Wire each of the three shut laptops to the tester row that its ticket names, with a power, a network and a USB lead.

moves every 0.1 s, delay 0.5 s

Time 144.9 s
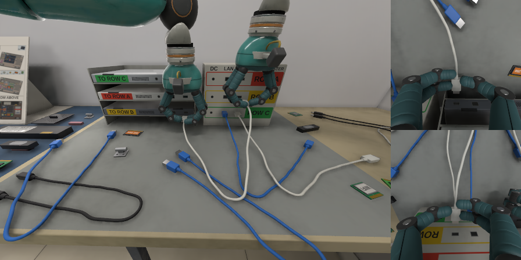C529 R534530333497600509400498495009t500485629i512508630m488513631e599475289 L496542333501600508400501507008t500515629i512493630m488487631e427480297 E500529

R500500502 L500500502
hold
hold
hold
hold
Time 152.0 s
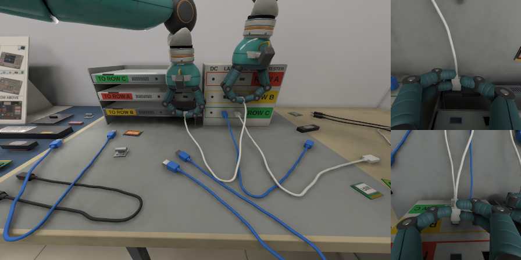C529 R534530339497600508400497496009t500485629i512508630m488513631e597475290 L496542341502600507400502508010t500516629i512491629m488487631e431480297 E500529

Li500501500
hold
hold
hold
L500501501
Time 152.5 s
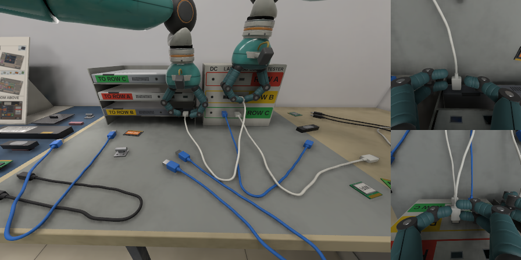C529 R534530340497600507400497496009t500485629i512508630m488513631e596475291 L496541342502600507400502508026t500522630i512479631m488479631e431480298 E500529

L500501502
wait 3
Rt500517489i500488493m500484492
R500500505t500520487i500485491m500482490
R500500506t500520486
R500499508 L500501501
R501499509i500484490m500481489
R501499510
hold
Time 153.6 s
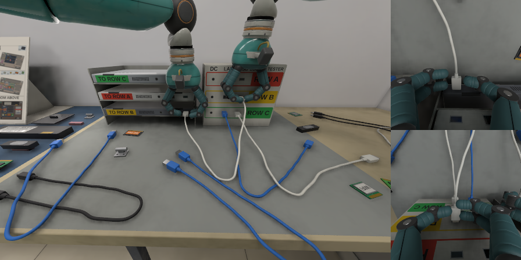C529 R534530341497600507400497496009t500485629i512508630m488513631e596475291 L496542342502600507400502508025t500521630i512480631m488479631e431480298 E500529

hold
R501499510
R501499511
hold
hold
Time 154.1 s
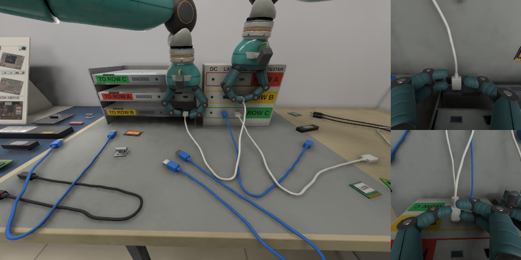C529 R534530341497600507400497496008t500485629i512508630m488513631e595475291 L496542342502600507400502508025t500521630i512480631m488479631e431480298 E500529

hold
R500499509
hold
R501498510
R502498511
hold
R502500510
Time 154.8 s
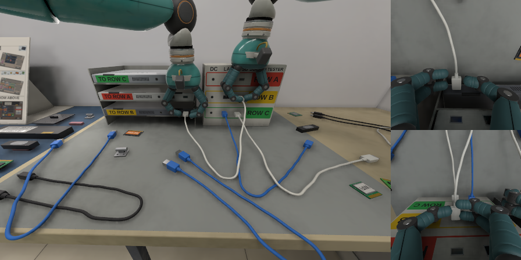C529 R534530342497600507400497496008t500485630i512508630m488513631e595475291 L496542342502600507400502508025t500521630i512480631m488479631e431480298 E500529

R502501510
R501502510
hold
R500502510
hold
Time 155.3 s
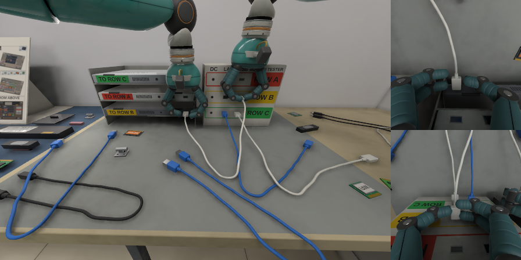C529 R534530342497600507400497496008t500485630i512508630m488513631e594475292 L496541342502600507400502508025t500521630i512480631m488479631e432480298 E500529

R500500510
R501500510
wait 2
R501501506t500519487i500487491m500483490
R500501503t500510493i500497496m500493495
Rt500498499i500508500m500504499
R500501503t500494500i500512501m500508500
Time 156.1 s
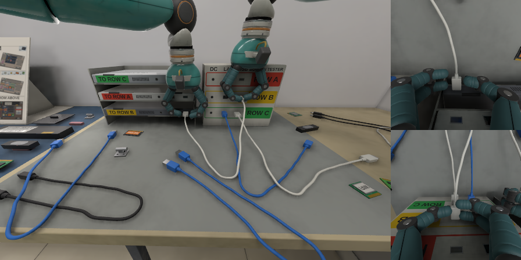C529 R534530342497600507400497496008t500485630i512508630m488513631e594475292 L496542342502600507400502508025t500521630i512480631m488479631e431481298 E500529

Rt500492501i500513502m500508500
Rt500493501i500512502m500506500e499496501 L500499500
R500495499t500498500i500505501m500502500 L500494499
R501488497i500501500 L500487497
R500483495i500498500 L500482495
R500481493 L500477493
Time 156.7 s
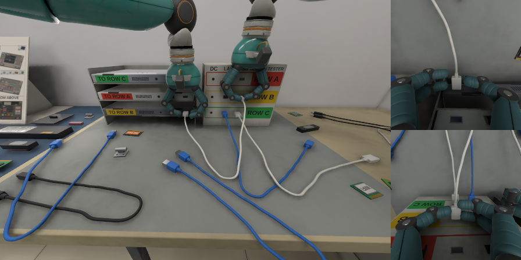C529 R534530342497600508400497496014t500483629i512513629m488516630e595475291 L496542342502600507400502508025t500521630i512480631m488479631e431480298 E500529

R500473486 L501466489
R500464479 L500456484
R499460470500499499500 L497451479
R499463464500498499500 L493453476499500500500
R500468459500497499500 L484460471499501500500e477478494
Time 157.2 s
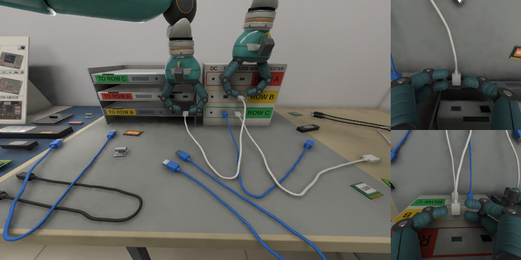C529 R534526342496600508400497496026t500478629i512522631m488521631e596472291 L496537341502600507400502508025t500521630i512480631m488479631e430478298 E500529

R501472454500496499500 L475467465500502500500
R500474452500495499500e513482490 L468472462501503500500
R500475454500496499500 L467474461500503500500
R500480463500497499500 L466475462500503501500
R500487474499497499500 L468476463500503501500
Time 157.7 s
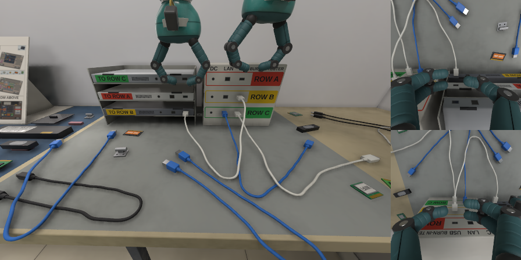C529 R534508329497600509400498495025t500478629i512521631m488521631e600464288 L494515332502600507400502508025t500521630i512480631m488479631e425468297 E500529

R500493487 L474480470500502501500
L481485478500502500500
L490493489499501500500
R500500501500500500500 L496498496
hold
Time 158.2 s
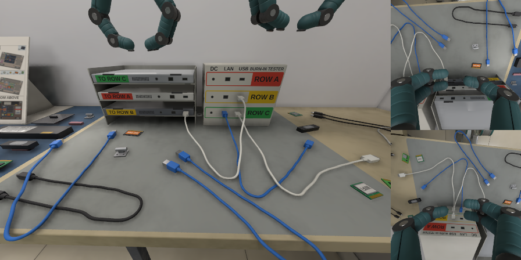C529 R534494305498599510401500488025t500478629i512521631m488521631e606455284 L478499312502600510401501513025t500521630i512480631m488479631e406459290 E500529

R500500500
hold
hold
L501500500
hold
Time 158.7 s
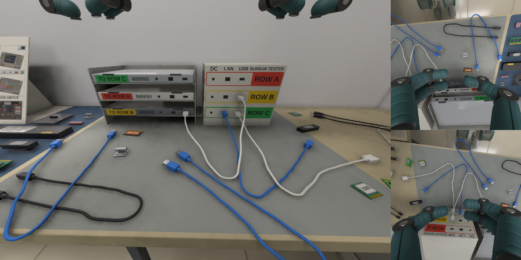C529 R534492302499600509401500486025t500478629i512521631m488521631e607454283 L469493302502599510401501516025t500521630i512480631m488479631e397455284 E500529

hold
L500499500
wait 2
B501499497
B502497487
B503493474
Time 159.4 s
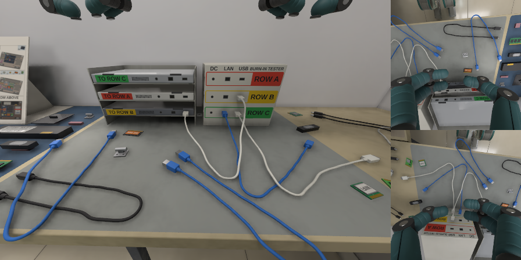C529 R534492302499600510401500486025t500478629i512521631m488521631e606454283 L469493302502600510401501515025t500521630i512480631m488479631e397455284 E500529

B505490460
B507487448
B508484439
B509482432
B510481427
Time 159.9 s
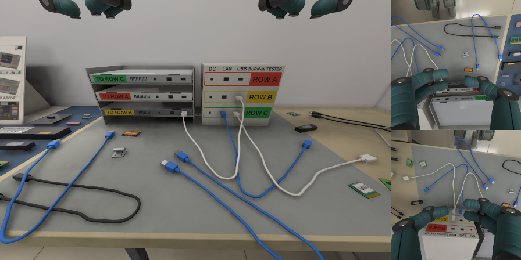C529 R534492302499600510401500486025t500478629i512521631m488521631e607454283 L469492302502599510401501516025t500521630i512480631m488479631e398455284 E500529

L501500499 B510481424
B509481425
B509482428
B508483434
B507485442
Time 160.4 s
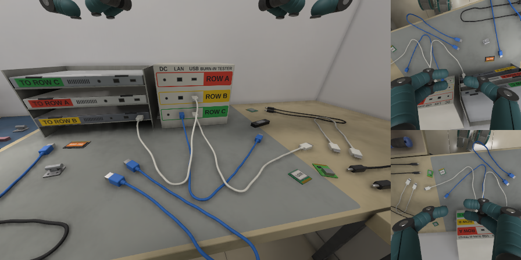C529 R534492302499600510401500486025t500478629i512521631m488521631e607454283 L469492302502600510401501516025t500521630i512480631m488479631e398455284 E500529

B506488453
B505491465
B503495478
hold
hold
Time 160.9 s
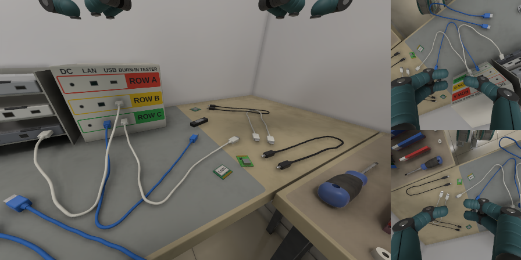C529 R534492302498600510401500486025t500478629i512521631m488521631e606454283 L470492302502600510401500516025t500521630i512480631m488479631e397455284 E500529

R500501499500498500500t500499500i500501500m500501500 L500501500500498500500t500501500i500499500m500499500 B500500500
R506506501500488500500t500490500i500510500m500509500 L507506504500487500500t500510500i500490500m500491500e506491502
R512512503500477500500t500486505i500518509m500518509 L515511509500475500500t500514504i500482508m500483508e514490507
R514514503499471500500t500483512i500521515m500521515 L518513510500469500500t500518512i500481515m500481515e519495511
R513515502499470500500t500483515 L518515510499468500500t500517515
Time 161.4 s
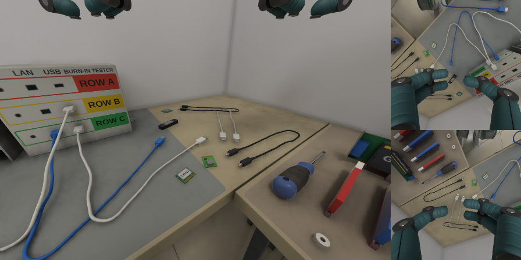C529 R534493302498600509401500486025t500478629i512521631m488521631e606454283 L469492302502600510401500515025t500521630i512480631m488479631e397455284 E500529

R513513502500470500500i500508508m500509508 L517513510500467500500i500491508m500491508
R513514502500470500500 L517514510500467500500m500496503
R514514502500470500500i500501501m500501501 L518514510500468500500
R513515503500470500500 L518514511501468499500
R514514503500469500500 L518514510501468499500
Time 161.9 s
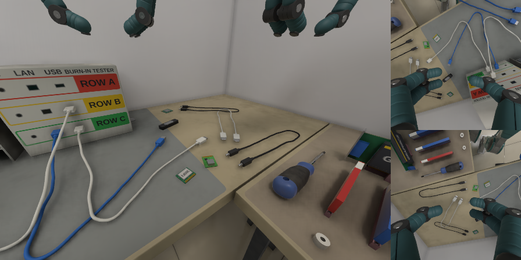C529 R538497303496600508409500459053t500466634i512536639m488536639e611458281 L474496305499600509401500485052t500534634i512465638m488465638e402453287 E500529

R513514502500470500500 L517514510500468500500
R513514502500470500500e509505491 L517514510500468500500e521503507
R513515503500470499500e507504492 L517514510501468500500e520503506
R513515503500470499500 L517514510501468499500e519504505
R513514502500470500500 L517515511500468499500
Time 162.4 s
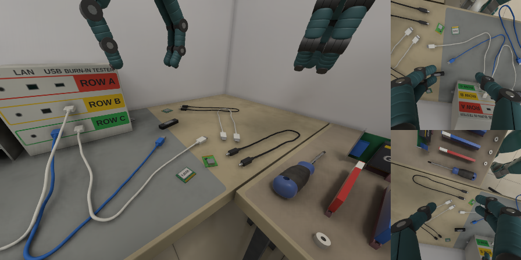C529 R545504304492600505444500417074t500454646i512545647m488545647e618464275 L484504310494600507427500432073t500546646i512456646m488455646e414455293 E500529

R513514502500470500500 L517514511500468500500
R513514502500469500500 L518514510501467500500
R513514502500470500500 L518513510501468500500
R512513502500472500500 L517514510501468499500
R508509502500482499500 L517514510501468499500
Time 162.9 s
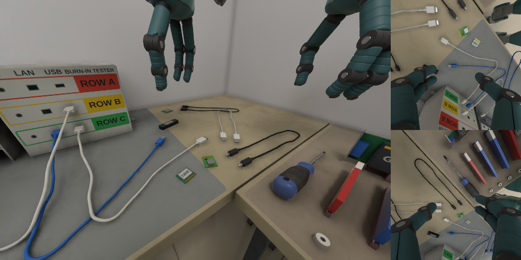C529 R552512305492600500497500400074t500454645i512545647m488545646e622468271 L493511315492600503478501402073t500546646i512456646m488455646e425458297 E500529

L517514510501468500500
L517514510501468500500e520505501
L517514510501468500500
L517513511501468499500
L517516511501469500500
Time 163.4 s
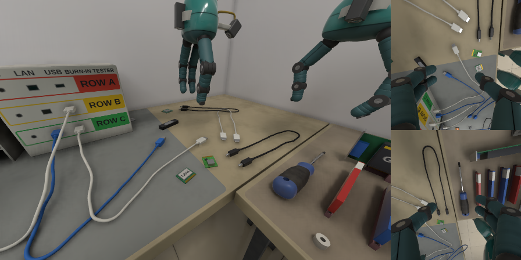C529 R559520306493600496549500413074t500454645i512545647m488545646e625471267 L503519321492600498537501407073t500546646i512456646m488455646e436463299 E500529

L519522512501473500500
L522528512501477500500
L519528511501484500500
L515523508501491500500
L508514505500496500500
